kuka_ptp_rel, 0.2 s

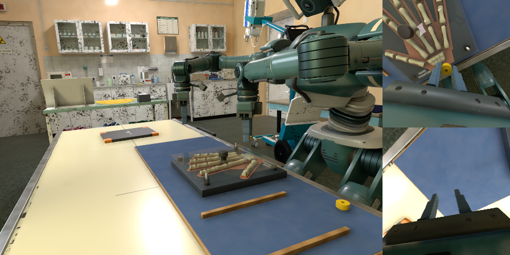R joints 99 64 -103 107 92 -84 63, 436 -315 849, 0 0 -100, 35 94 0, 40. L joints 87 13 -94 112 -93 87 55, 326 -20 825, -1 1 -100, -70 -72 0, 24. Torso joints 291. Base. Camera 783 657 1034, -35 -91 -21, -93 37 -4

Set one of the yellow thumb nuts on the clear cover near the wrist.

L: PTP_REL {A1 -0.30, A2 -7.33, A3 0.32, A4 -7.15, A5 0.23, A6 0.22, A7 0.17}
L: GRIP(18.9)
